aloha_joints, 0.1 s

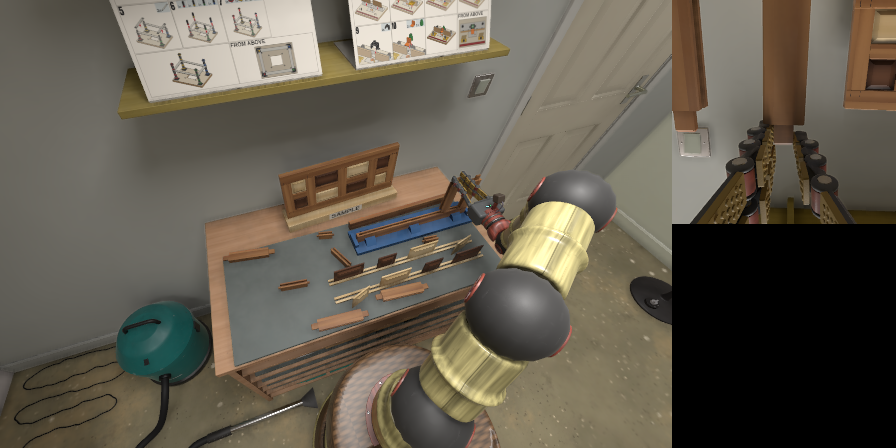R joints 62 31 43 80 120 77 18, 574 -513 250, 100 -7 1, 7 100 -6, 17. Torso joints 263. Camera 44 159 949, 57 -22 -79, -36 -93 0
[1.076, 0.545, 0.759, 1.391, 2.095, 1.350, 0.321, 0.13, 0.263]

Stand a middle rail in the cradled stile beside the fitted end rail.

[1.078, 0.550, 0.761, 1.391, 2.092, 1.351, 0.318, 0.25, 0.264]
